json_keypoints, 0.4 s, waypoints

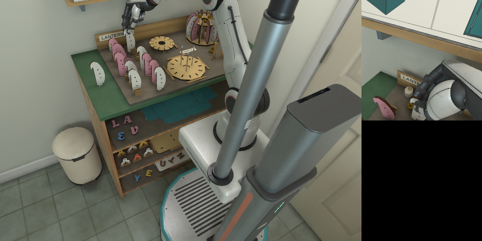R 814 134 1018, -5 43 -90, 100 9 -1, 1, tips 21 55 176, 34 78 178, 9 77 178, -14 58 81, -31 59 73. Base. Camera -336 526 1699, 55 -37 -75, -49 -87 7
{"arm": {"points": [819.6, 82.4, 1126.3, 803.6, 132.7, 1018.0, 824.1, 134.5, 1017.8], "thumb": [21.5, 55.4, 176.4], "index": [34.0, 77.6, 178.1], "middle": [8.6, 77.0, 177.8], "ring": [-14.4, 58.5, 80.9], "little": [-30.8, 58.9, 73.5]}, "base": [0.0, 0.0, 0.000]}

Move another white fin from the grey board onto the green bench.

{"arm": {"points": [822.8, 75.3, 1126.0, 807.0, 125.5, 1017.8, 826.9, 127.3, 1017.5], "thumb": [23.6, 73.0, 169.9], "index": [31.3, 68.8, 175.0], "middle": [8.2, 67.7, 173.9], "ring": [-14.3, 60.4, 79.3], "little": [-30.8, 59.8, 71.8]}, "base": [0.1, -0.1, 0.000]}
